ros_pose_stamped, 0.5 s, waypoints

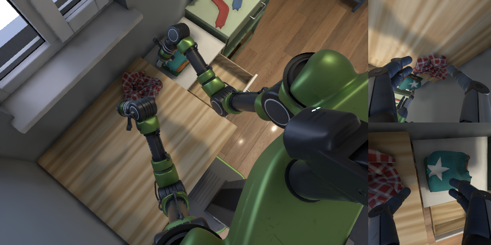R 627 -340 897, 27 -22 -94, -6 -97 22, 77, tips 0 -48 145, 12 47 147, -12 46 147. L 538 -16 962, 17 -22 -96, 85 53 3, 69, tips 0 44 146, 12 -43 146, -12 -42 147. Base. Camera 181 133 1918, 15 -24 -96, -79 -61 3
right_pose: {position: {x: 0.6266, y: -0.3397, z: 0.8974}, orientation: {x: 0.984, y: -0.013, z: 0.139, w: 0.112}}
right_gripper: {position: 0.0772}
right_thumb: {thumb_x: 0.0000, thumb_y: -0.0477, thumb_z: 0.1454}
right_index: {index_x: 0.0115, index_y: 0.0467, index_z: 0.1469}
right_middle: {middle_x: -0.0115, middle_y: 0.0465, middle_z: 0.1467}
left_pose: {position: {x: 0.5379, y: -0.0160, z: 0.9623}, orientation: {x: 0.480, y: 0.866, z: -0.054, w: 0.129}}
left_gripper: {position: 0.0691}
left_thumb: {thumb_x: 0.0000, thumb_y: 0.0437, thumb_z: 0.1456}
left_index: {index_x: 0.0115, index_y: -0.0425, index_z: 0.1464}
left_middle: {middle_x: -0.0115, middle_y: -0.0425, middle_z: 0.1468}
base: {forward: 0.0000, left: 0.0000, turn_left: 0.000}

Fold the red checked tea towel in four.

right_pose: {position: {x: 0.6265, y: -0.3396, z: 0.8973}, orientation: {x: 0.984, y: -0.013, z: 0.139, w: 0.111}}
right_gripper: {position: 0.0778}
right_thumb: {thumb_x: 0.0000, thumb_y: -0.0479, thumb_z: 0.1454}
right_index: {index_x: 0.0115, index_y: 0.0471, index_z: 0.1469}
right_middle: {middle_x: -0.0115, middle_y: 0.0468, middle_z: 0.1467}
left_pose: {position: {x: 0.5505, y: -0.0391, z: 0.9488}, orientation: {x: 0.477, y: 0.868, z: -0.052, w: 0.128}}
left_gripper: {position: 0.0424}
left_thumb: {thumb_x: 0.0000, thumb_y: 0.0285, thumb_z: 0.1456}
left_index: {index_x: 0.0115, index_y: -0.0273, index_z: 0.1465}
left_middle: {middle_x: -0.0115, middle_y: -0.0275, middle_z: 0.1469}
base: {forward: 0.0000, left: -0.0001, turn_left: 0.000}
